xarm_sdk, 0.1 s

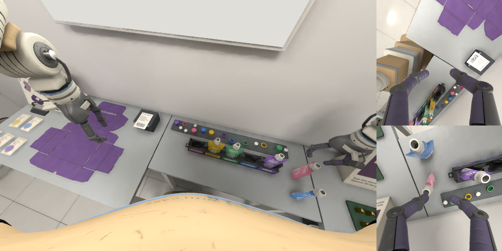R 265 -523 197, 0 1 -100, 55 83 1, 40, tips 0 -28 146, 0 28 147. L 307 276 340, 0 0 -100, 95 32 0, 40, tips 0 29 146, 0 -28 146. Base. Head 0 55. Camera 87 -2 684, 57 0 -82, 0 -100 0
right.set_servo_cartesian([265.4, -523.2, 197.2, 179.5, -0.7, 146.5])
right.set_gripper_position(267)
right.move_thumb(0.0, -28.3, 146.2)
right.move_index(0.0, 27.9, 146.8)
left.set_servo_cartesian([307.2, 275.7, 340.2, 179.9, 0.2, 108.6])
left.set_gripper_position(267)
left.move_thumb(0.0, 28.6, 145.5)
left.move_index(0.0, -27.6, 146.3)
base.move(0.0, 0.0, 0.0)
head.move(0.1, 55.0)

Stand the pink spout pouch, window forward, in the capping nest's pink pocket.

right.set_servo_cartesian([257.4, -552.4, 179.8, 180.0, 0.2, 142.2])
right.set_gripper_position(270)
right.move_thumb(0.0, -28.5, 146.3)
right.move_index(0.0, 27.6, 146.8)
left.set_servo_cartesian([307.2, 276.0, 340.0, 179.9, 0.2, 108.6])
left.set_gripper_position(270)
left.move_thumb(0.0, 29.5, 145.5)
left.move_index(0.0, -28.1, 146.3)
head.move(0.1, 54.9)
